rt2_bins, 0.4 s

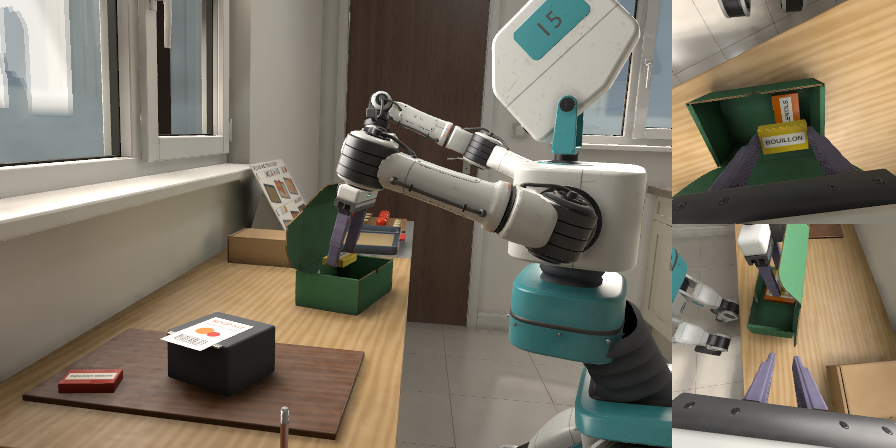R 575 -202 998, -3 41 -91, 100 5 -1, 30. L 515 43 886, 25 1 -97, -7 100 0, 79. Base. Camera -40 1168 1163, 45 -88 -16, -89 -46 3

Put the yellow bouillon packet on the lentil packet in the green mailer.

0 128 128 128 128 128 128 195 134 128 81 128 128 128 108 128 128 128
